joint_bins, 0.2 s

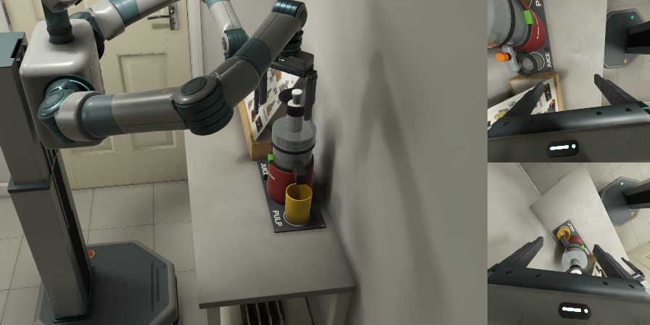R joints 115 37 -94 87 -71 101 5, 636 -228 467, 2 0 -100, -74 68 -1, 128. L joints 107 28 -111 111 -81 73 -8, 547 101 243, 0 0 -100, -100 -5 0, 128. Torso joints 744. Base. Camera 353 -1388 1242, 11 77 -63, 99 -14 0

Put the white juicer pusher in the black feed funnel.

128 130 128 130 128 129 128 255 128 128 128 128 128 128 128 255 128 128 128 128
